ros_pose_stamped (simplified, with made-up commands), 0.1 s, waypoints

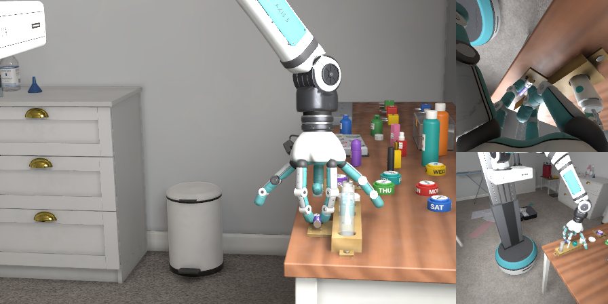R 648 193 26, -2 -19 -98, 88 -46 8, 154, tips 0 -119 127, -20 7 94, 69 95 130, -11 16 150, -21 -8 151. Base. Camera 478 -1100 433, 0 98 -22, 100 -1 -2
pose: {position: {x: 0.6476, y: 0.1931, z: 0.0264}, orientation: {x: 0.852, y: 0.513, z: -0.058, w: 0.080}}
gripper: {position: 0.1541}
thumb: {thumb_x: 0.0000, thumb_y: -0.1188, thumb_z: 0.1270}
index: {index_x: -0.0204, index_y: 0.0066, index_z: 0.0939}
middle: {middle_x: 0.0689, middle_y: 0.0946, middle_z: 0.1296}
ring: {ring_x: -0.0115, ring_y: 0.0156, ring_z: 0.1501}
little: {little_x: -0.0205, little_y: -0.0076, little_z: 0.1506}
base: {forward: 0.0000, left: 0.0000, turn_left: 0.000}

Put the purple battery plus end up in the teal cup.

pose: {position: {x: 0.6476, y: 0.1931, z: 0.0564}, orientation: {x: 0.854, y: 0.511, z: -0.054, w: 0.078}}
gripper: {position: 0.1515}
thumb: {thumb_x: 0.0000, thumb_y: -0.1190, thumb_z: 0.1268}
index: {index_x: -0.0204, index_y: 0.0066, index_z: 0.0936}
middle: {middle_x: 0.0691, middle_y: 0.0948, middle_z: 0.1294}
ring: {ring_x: -0.0126, ring_y: 0.0083, ring_z: 0.1481}
little: {little_x: -0.0176, little_y: -0.0014, little_z: 0.1486}
base: {forward: 0.0004, left: -0.0001, turn_left: 0.000}
